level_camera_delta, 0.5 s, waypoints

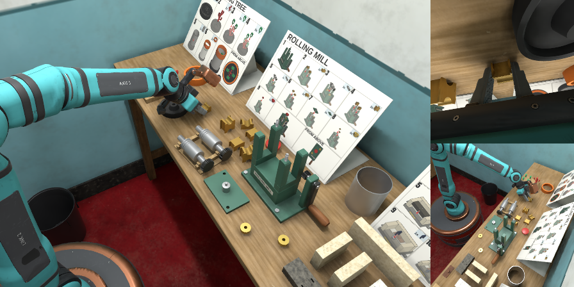R -57 780 895, 48 80 35, -59 0 81, 29. Camera 800, 0 73 68, 100 0 0

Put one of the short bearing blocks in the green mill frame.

R505442451500502499471
